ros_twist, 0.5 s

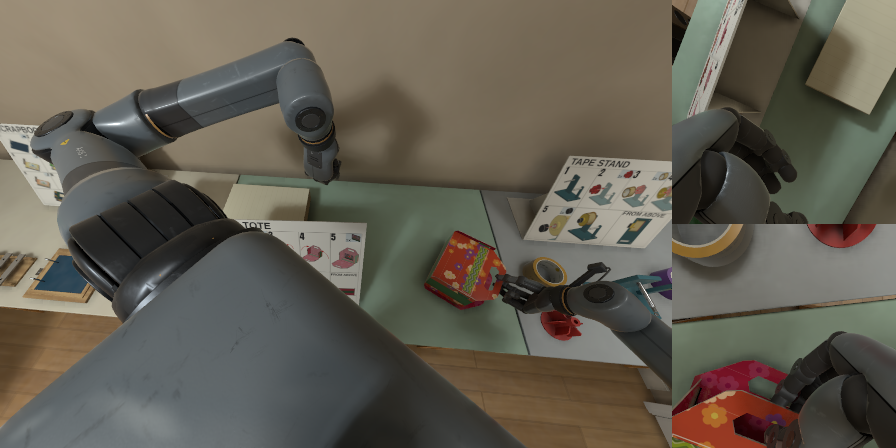R 549 -208 93, 16 85 -51, -8 -50 -86, 10, tips 17 35 122, 25 62 125, 6 61 124, -13 40 66. L 405 311 353, 80 14 -58, 57 10 81, 26, tips 16 -26 123, 25 -68 124, 6 -69 124, -13 -40 66. Base. Head 40 60. Camera 101 43 740, 38 32 -87, 64 -77 0

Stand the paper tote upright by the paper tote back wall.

right_twist: {linear: {x: 0.000, y: 0.000, z: 0.000}, angular: {x: 0.00, y: 0.00, z: 0.00}}
right_gripper: {position: 0.000}
right_thumb: {thumb_x: 0.004, thumb_y: 0.047, thumb_z: -0.018}
right_index: {index_x: -0.003, index_y: -0.028, index_z: -0.009}
right_middle: {middle_x: 0.000, middle_y: -0.022, middle_z: -0.009}
right_ring: {ring_x: 0.000, ring_y: 0.000, ring_z: -0.006}
left_twist: {linear: {x: 0.000, y: 0.000, z: 0.000}, angular: {x: 0.00, y: 0.00, z: 0.00}}
left_gripper: {position: 0.027}
left_thumb: {thumb_x: 0.000, thumb_y: 0.000, thumb_z: 0.000}
left_index: {index_x: 0.000, index_y: 0.000, index_z: 0.000}
left_middle: {middle_x: 0.000, middle_y: 0.000, middle_z: 0.000}
left_ring: {ring_x: 0.000, ring_y: 0.000, ring_z: 0.000}
cmd_vel: {linear: {x: 0.000, y: 0.000}, angular: {z: 0.000}}
head: {pan: 0.00, tilt: 0.00}
